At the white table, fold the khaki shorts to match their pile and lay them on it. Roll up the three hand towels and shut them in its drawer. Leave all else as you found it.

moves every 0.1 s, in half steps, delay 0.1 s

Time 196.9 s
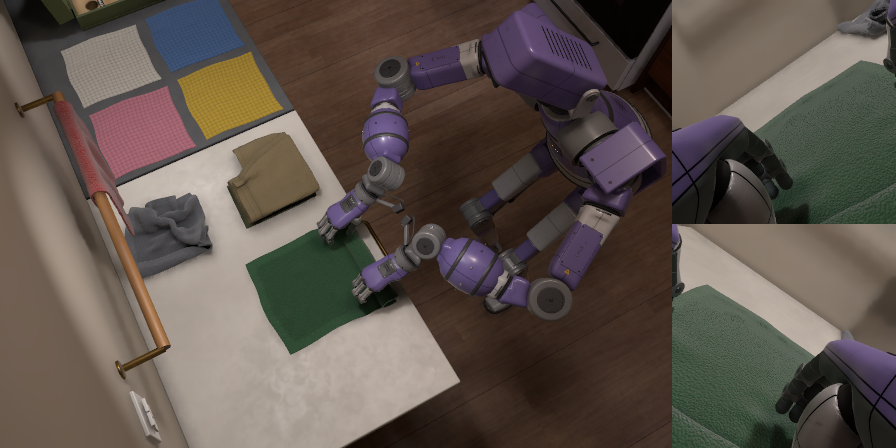C564 R503893431487598489413483454040t515519624i521574625m504575625r488575621e539851524 L522893397483598495587517546040t515481624i521426625m504426625r487425621e618852374

hold
hold
R505500504 L507500503
R512500507501500497500 L512500507502500499500
R519500511502500496500 L519500511502500496500
R523498513502500496500 L523498513503500493500
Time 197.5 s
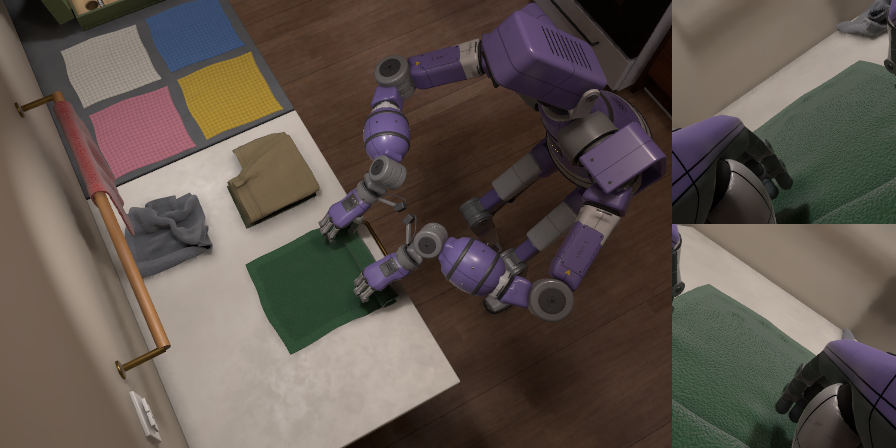C564 R506893432488599490413485454040t515519624i521574625m504575625r488575621e539851525 L524893398484599496587516546040t515481624i521426625m504426625r487425621e619852373

R524498515502500496500 L526498514
R526500514502500496500e498494511 L526500514502500496500e509494492
R528500513502500496500 L526500514502500496500
R526500514502500496500 L526500514502500496500
R526504514502500496500 L526502514502500496500
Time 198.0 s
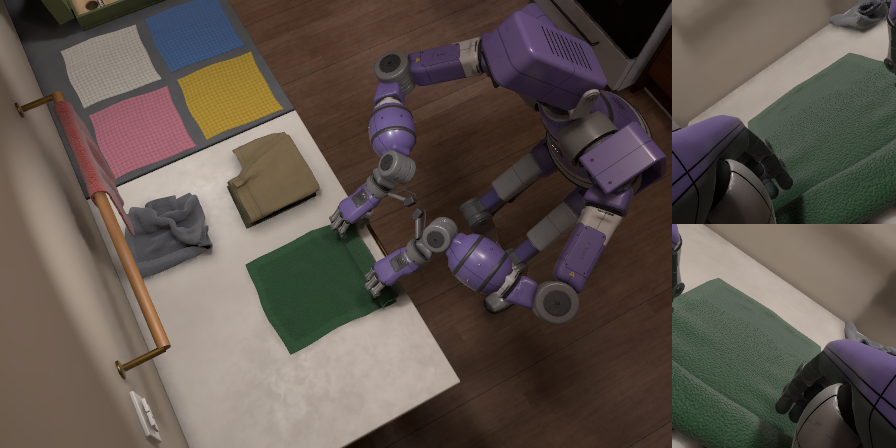C564 R513893436491599491412488454040t515519624i521574625m504575625r488575621e539851528 L531892402488599498588512546040t515481624i521426625m504426625r487425621e622852371

R523506513 L523506513
R518514509501500497500 L519516511
R512522507 L513524506
R507526503 L507524503
R503522501 L501522502
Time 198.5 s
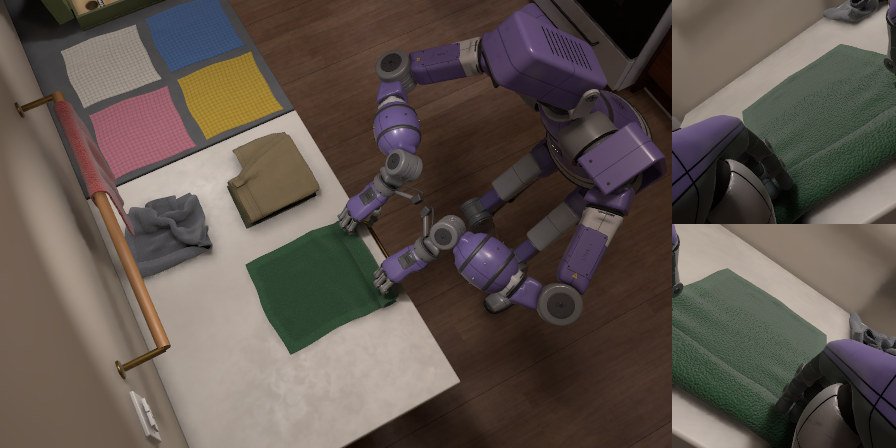C564 R517897439493599492412490454040t515519624i521574625m504575625r488575621e541854530 L536897404489599498588510546040t515481624i521426625m504426625r487425621e625854371

R500516500 L498518501
R500512500 L498512501
R500508500 L500506500
Lm500499501
hold
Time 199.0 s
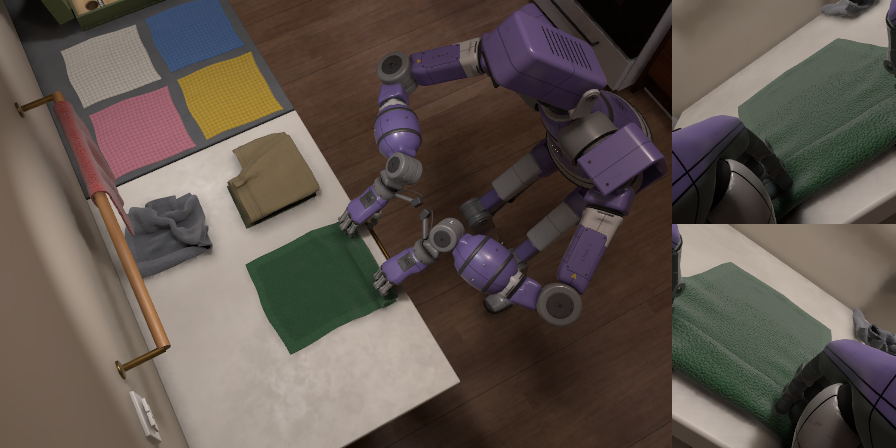C564 R518899439493599492412490454040t515519624i521574625m504575625r488575621e541855530 L536899404489599498588510546040t515481624i521426625m504426625r487425621e625855372

hold
R505502504499500503500i501500500m499499500 L507502503499500503500
R511502505497500507500 L512504507497500507500i500500501
R516504509495500511500 L516506509494500509500
R519506511493500514500 L518506509492500513500m501500500
R518508509491500518500i500500501 L518508509491500518500m501501500
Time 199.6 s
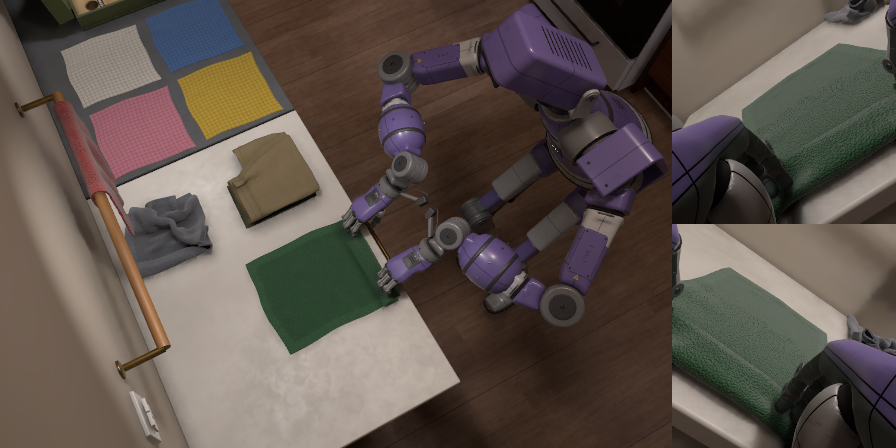C564 R520900440485598489413482454040t515519624i521574625m503575625r488575621e543857533 L538900405482598494587518546041t515481624i521425626m504424626r487425621e628858372

R517508508489500519500m500499501e512516518 L517508508490500521500e525514498
R514508507488500522500e512516518 L514510507488500522500
R512510507487500523500m501499500e517520518 L512510507487500523500i500501499
R512512507487500523500e520524515 L512510507487500523500m500502499
R512512507488500525500i499499499e521524513 L512510507488500525500
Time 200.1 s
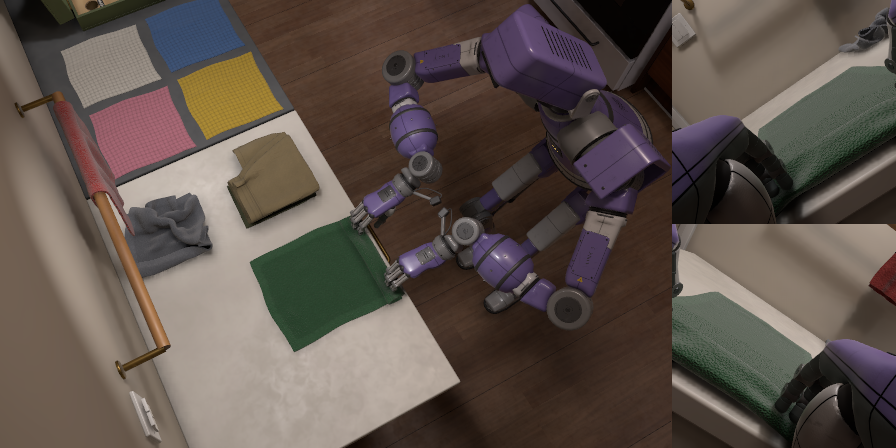C564 R523902442463590477420457458041t515519624i521575626m504575626r488575621e547862538 L542902407460590483580544542040t515481624i521426625m505425625r487425622e634862372

R511512505486500526500e519526511 L511510505488500525500m499502499
R511510505486500526500e521526510 L511510505486500526500
R511510505487500523500e521524510 L509510506486500526500
R511510505487500523500i500498500m500498499e521522505 L510510508488500525500
R511512505488500525500e519522504 L510510508487500523500m500501500
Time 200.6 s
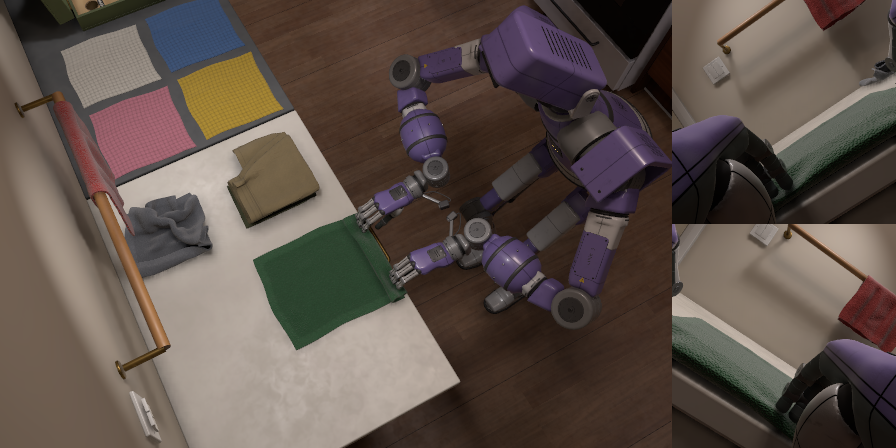C564 R525903443446577468431437464041t515519624i521575625m504575626r488575621e552868540 L543903408442577474568564536040t515481624i521426625m504426625r487425622e640869375

R511510505488500525500e518522502 L511510505487500523500
R511510505487500523500e519522499 L508510504488500525500
R509510503487500523500m499499500e518520498 L508510504488500525500
R508510504488500522500i501499500 L508508504488500522500
R507508503491500518500 L507506503491500518500
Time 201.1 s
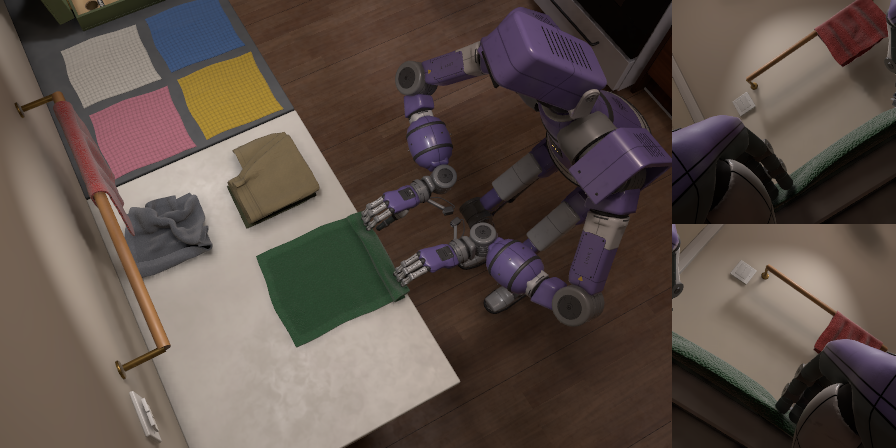C564 R527905444430559460447420472040t515519624i521574625m504574625r488575621e557874540 L545905409427559466552580528040t515481624i521426625m504426625r487425622e643874379

R504506502493500512500 L505506504493500512500m500499500
R503504501496500508500 L504502502496500508500
hold
hold
R500500500500500500500i500499499m501499500
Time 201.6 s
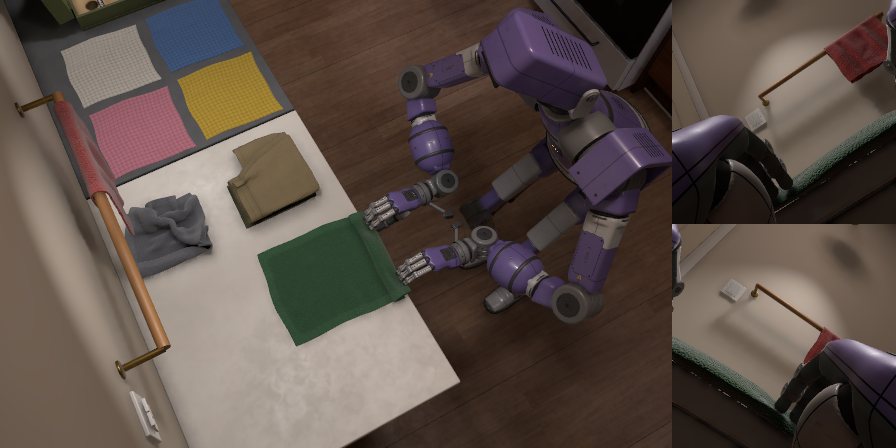C564 R528905444427553458453415475040t515519624i521574625m504574625r488575621e559875540 L546905409423553464547585525040t515481624i521426625m504425625r487425622e643876381

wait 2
Rt500505500i499496500m500495500r500495500 L497498499t500495500i500504500m500504500r500505500
R497498499i500497501 L497496499
R497494499t500505500i500497501m500495500r500495500 L499496498t500495500i500504500m500504500r500505500
R497494499t500504500i500496500m500495500r500495500 L499496498t500495500i500504500m500504500r500505500
R497496499t500504500i500494500m500495500r500495500 L497494499t500496500i500504500m500504500r500505500
R499496498t500504500i500494500m500494500r500495500 L497494499t500496500i500504500m500504500r500505500
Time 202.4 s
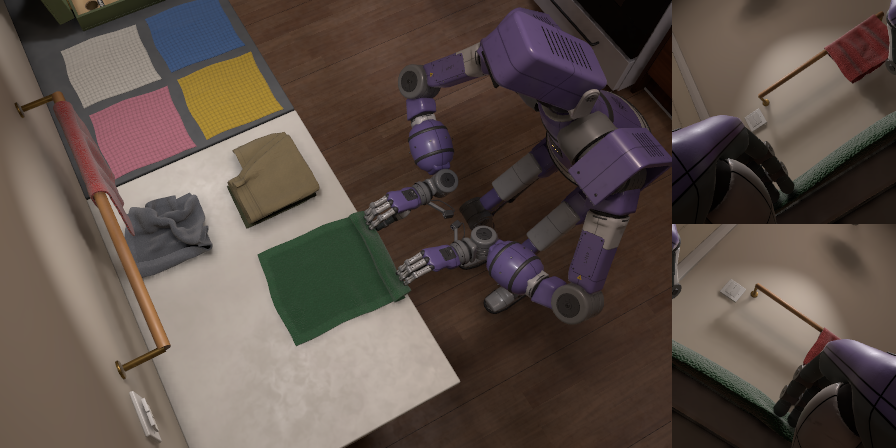C564 R527904444427553458453415475027t515526624i521568625m504568626r488568622e558875540 L545904409423553464547585525026t515474625i521432625m504432625r487433622e643875380

R499494498t500504500i500495500m500494500r500495500 L499496498t500495500i500504500m500504500r500505500
R499494498t500504500i500494500m500494500r500495500 L499496498t500495500i500504500m500504500r500505500
R497496499t500504500i500494500m500493499r500495500 L499494498t500496500i500504500m500504500r500505500
R497496499t500504500i500494500m500493499r500495500 L497494499t500495500i500504500m500505500r500505500
R499496498t500505500i500493499m500493499r500495500 L497496499t500495500i500504500m500505500r500505500
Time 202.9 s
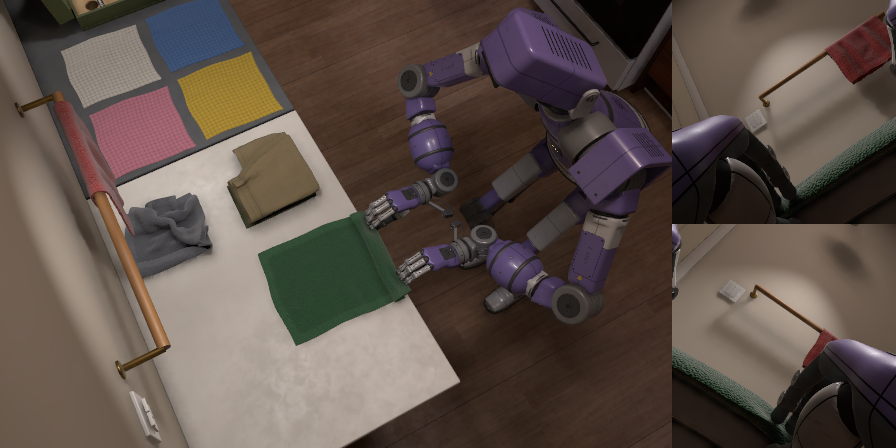C564 R527903444427553458453415475015t515531624i521561626m504561626r488561622e558874540 L545903409423553464547585525015t515468625i521438625m504437625r487440622e643875380

R499496498t500505500i500493499m500494499r500495500 L497496499t500495500i500504500m500505500r500505500
R497496499t500505500i500494500m500494500r500495500 L499494498t500495500i500504500m500505500r500505500
R497496499t500505500i500495500m500494500r500495500 L499494498t500495500i500505500m500505500r500505500
R499496498t500506499i500494499m500494499r500495500 L499496498t499495500i500505500m500505500r500505500
R500496500t500507500i500492499m500493499r500495500 L499496498t499494500i500505500m500505500r500506500
